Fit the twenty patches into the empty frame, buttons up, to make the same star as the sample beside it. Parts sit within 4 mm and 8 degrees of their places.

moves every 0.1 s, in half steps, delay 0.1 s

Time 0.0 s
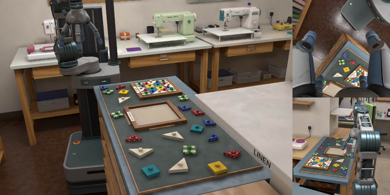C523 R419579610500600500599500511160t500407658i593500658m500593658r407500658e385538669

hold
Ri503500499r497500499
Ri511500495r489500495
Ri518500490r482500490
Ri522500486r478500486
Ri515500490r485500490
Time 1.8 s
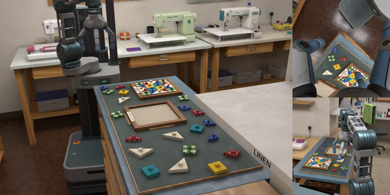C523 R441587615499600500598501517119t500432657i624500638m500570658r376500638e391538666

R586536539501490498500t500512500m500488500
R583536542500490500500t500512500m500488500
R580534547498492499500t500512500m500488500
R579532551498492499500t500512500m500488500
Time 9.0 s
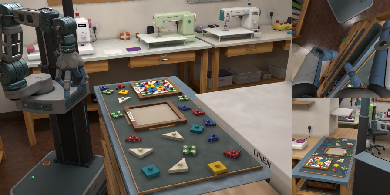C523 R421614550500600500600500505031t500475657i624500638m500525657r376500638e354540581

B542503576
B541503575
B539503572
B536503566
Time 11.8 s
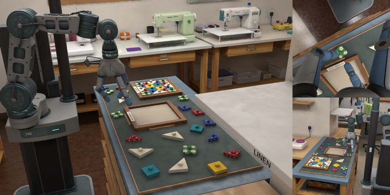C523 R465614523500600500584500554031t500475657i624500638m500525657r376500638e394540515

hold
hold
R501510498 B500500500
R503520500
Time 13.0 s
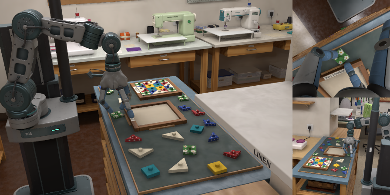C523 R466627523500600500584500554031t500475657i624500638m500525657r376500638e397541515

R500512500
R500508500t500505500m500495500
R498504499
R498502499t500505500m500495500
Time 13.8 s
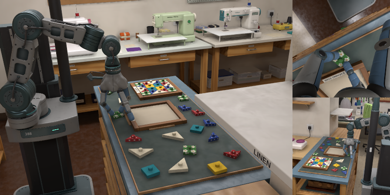C523 R466629523500600500584500554021t500480658i624500638m500520658r376500638e398541515

Ri494500505r506500505
Ri493500506m500494497r507500506
Ri494500505r506500505
R500500500i493500505r507500505
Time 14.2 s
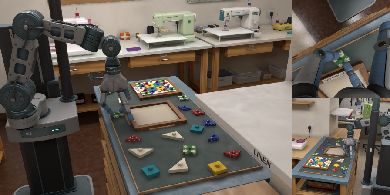C523 R466630523500600500584500554022t500480657i619500643m500520657r381500643e398541515

R500492500
R501478498500502500500
R506466499i495500503r505500503
R521460495500504500500i495500503r505500503
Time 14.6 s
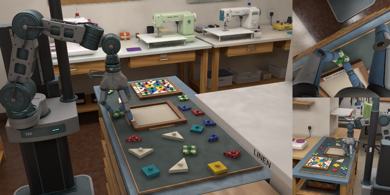C523 R466628523500600500585500553022t500480657i612500648m500521657r388500648e398541515

R546460489500506500500
R572466484500510500500
R593476479500514500500
R605488479498516499500
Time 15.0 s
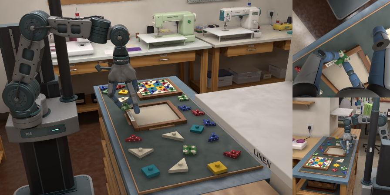C523 R475619521500600501587500549022t500480657i608500650m500521657r392500650e404542515

R609496476498516499500
R609502476498516499500
R608506475500516500500
R605508476498516499500
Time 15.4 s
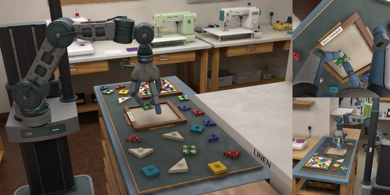C523 R497618516500600500592500539022t500480657i608500650m500521657r392500650e425549516

R601510478498516499500
R582512483500512497500
R558510488500508497500
R532506494500506497500
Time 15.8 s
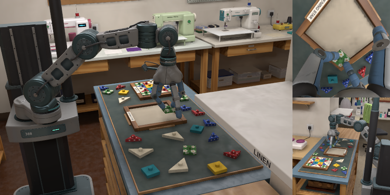C523 R519620511499600500596501528022t500480657i608500650m500521657r392500650e446561518

R514502498
hold
hold
hold
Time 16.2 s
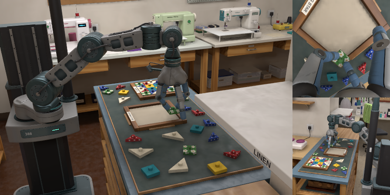C523 R521620510500600500596500526022t500480657i608500650m500521657r392500650e450564519

hold
R500504500
R500508500
R500512500
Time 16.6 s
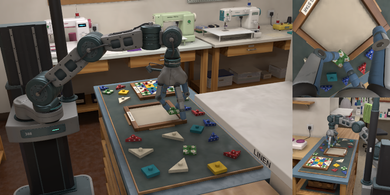C523 R521621510500600500596500527022t500480657i608500650m500521657r392500650e450563519

R498512499
R498512499
R498512499
R499512502
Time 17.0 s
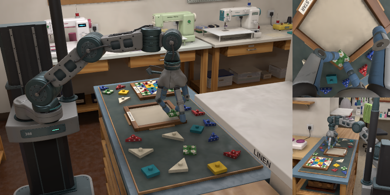C523 R521624510500600500596500527022t500480657i608500650m500521657r392500650e450564518

R499510502
R500510500
R502512497
R505510496
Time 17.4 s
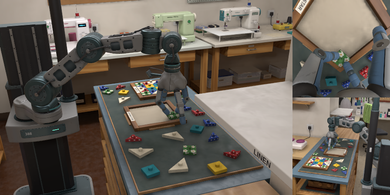C523 R521626510500600500596500527022t500480657i608500650m500521657r392500650e449564518

R507508498
R507504498
R504504498
R501502498500502500500
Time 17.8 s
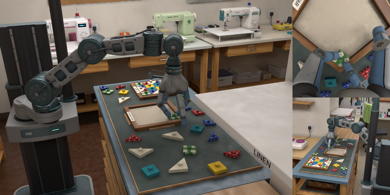C523 R522628510500600500596500527022t500480657i608500650m500520657r392500650e451565518

Rt500502499i504500498m500496498r496500498
Rt500499500i510500493m500500499r489500493
Rt500498500i514500490m500502500r486500490
Rt500497500i513500490m500503501r489500491
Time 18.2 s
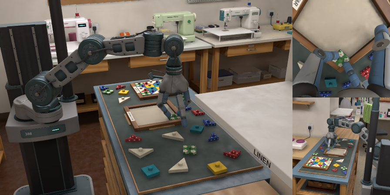C523 R523628510500600500597500526022t500479657i613500647m500520657r386500646e451565518

Rr493500493
Rt500499500
hold
R500496500
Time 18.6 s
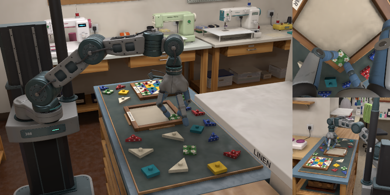C523 R523628510500600500597500526027t500477657i624500639m500523658r377500639e451565518

R500486500
R494478505500502500500
R480472517500508500500
R461470536500516500500t500498500m500502500e459454515
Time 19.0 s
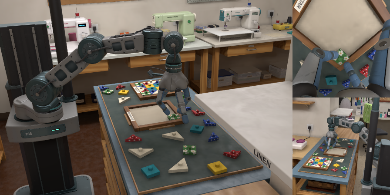C523 R522625510500600500597500525027t500477657i624500638m500523658r376500638e451565518

R441472553500526500500
R428478566500532500500m500502500
R422484572500536500500
R419490572502538501500
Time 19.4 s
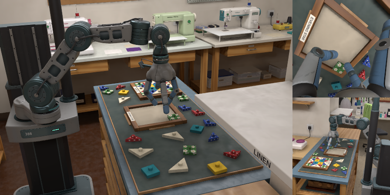C523 R512620520501600500600499509031t500475657i624500638m500524658r376500638e439554522

R420496575502538501500
R418498574500538503500
R420500575500536503500
R420502575502536501500
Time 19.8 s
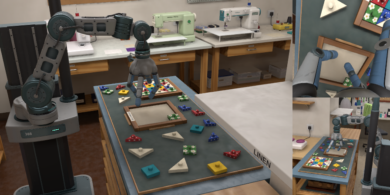C523 R493619537500600499597499478031t500475657i624500638m500525658r376500638e423545525

R420504575502536501500
R422506572502536501500
R429510569502534501500
R441512556502528501500
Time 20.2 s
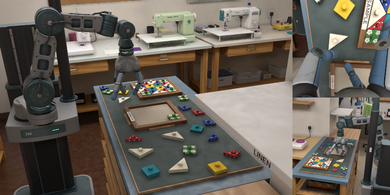C523 R476620552501600499588499453031t500475657i624500638m500525658r376500638e411540527

R457510541502520501500
R476506522502510501500
R491502508
hold
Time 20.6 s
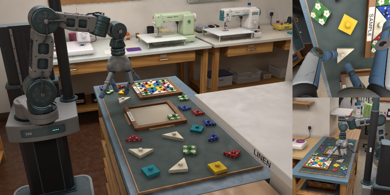C523 R469622560501600500582499443031t500475657i624500638m500525658r376500638e406539527

R500500500
hold
R500502500
R500510500500502500500
R500520500
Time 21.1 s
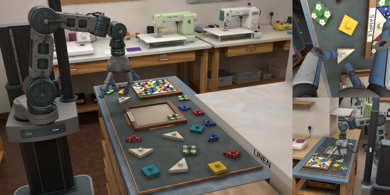C523 R468622560500600500582500443031t500475657i624500638m500525658r376500638e406539527

R500524500
R501524498
R500520500
R500516500
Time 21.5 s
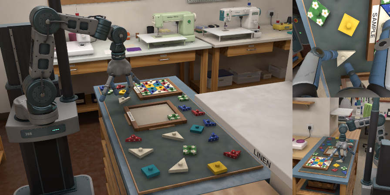C523 R469627560500600500581500442031t500475657i624500638m500525658r376500638e407539528

R500510500
R500508500t500504500m500494500
hold
R500504500t500504500m500494500
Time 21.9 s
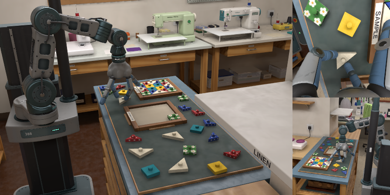C523 R469629560500600500582500442030t500476657i624500638m500524658r376500638e408540528

Rt500505500m500494499
R498504499t500502500m500494499
Rt500501500m500497499
Rt500504498i498500501m500493497r502500501
Ri495500504r505500504
Rt500505498i493500506m500492497r507500506
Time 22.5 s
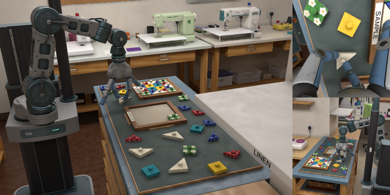C523 R469629560501600500582500442021t500479658i623500639m500519658r377500639e408540528

Ri493500505r507500505
R500500500i493500505r507500505
R500492500i493500505r507500505
R506480495499496502500
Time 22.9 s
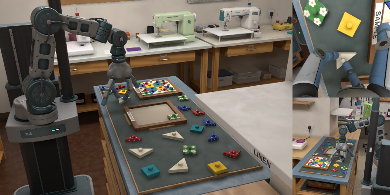C523 R469629560500600500582500442021t500479658i614500646m500519658r386500646e408540528

R517466487500490500500i496500503r504500503
R533460475500484500500i495500503r505500503
R550458462500474500500
R564466453500466500500
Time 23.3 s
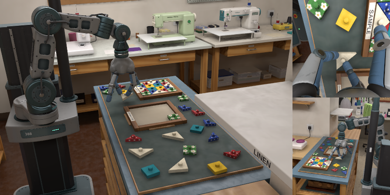C523 R472623557500600500585500448021t500478658i610500649m500519658r390500649e409540528

R571478448500464500500
R574488448500464500500
R572494449498462499500
R572500449498462499500
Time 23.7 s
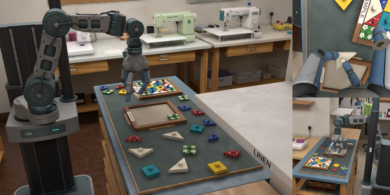C523 R488618546500600501597501474021t500478658i607500650m500519658r393500650e418542528

R571500448498462499500
R572502446498464499500
R574504448498464499500
R570508450500464500500
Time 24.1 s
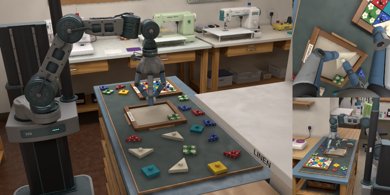C523 R503618534499600500600501501021t500478658i607500650m500519658r393500650e430548527

R564510453501466498500
R554510460500472497500
R539508471500480497500
R522506487498488499500
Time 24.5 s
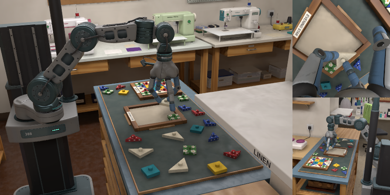C523 R515620526499600500598501522021t500478658i607500650m500519658r393500650e443555525

hold
R502500501
hold
hold
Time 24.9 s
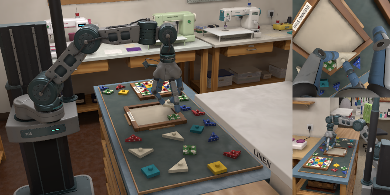C523 R518620524500600500596500527021t500478658i607500650m500519658r393500650e446557525

R500502500
R500506500
R500510500
R500512500
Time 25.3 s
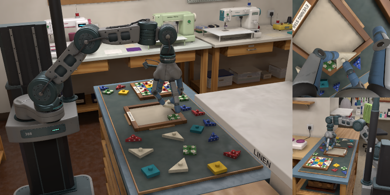C523 R518621524500600500596500527021t500478658i607500650m500519658r393500650e446557525

R501512498
R501512498
R500512500
R499512502
